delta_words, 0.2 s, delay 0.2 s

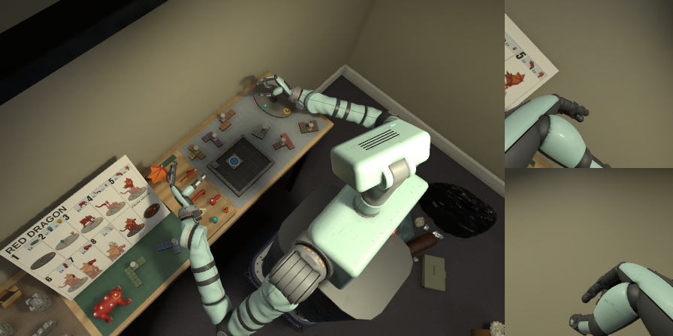R 95 1072 796, -95 27 -17, -30 -60 74, 11, tips 13 22 105, 13 55 105, 5 36 62. L -131 998 429, 37 -12 92, 92 -2 -38, 81, tips 13 10 103, 18 -89 104, 3 -89 105. Base. Camera 1265, 6 91 40, 100 -6 0

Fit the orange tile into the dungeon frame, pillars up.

R left 75 down 54 away 1 tipnear 5 ccw 12 tipright 23 open 2t500499500i500503500m500500500 L right 0 tipaway 0 B500500500
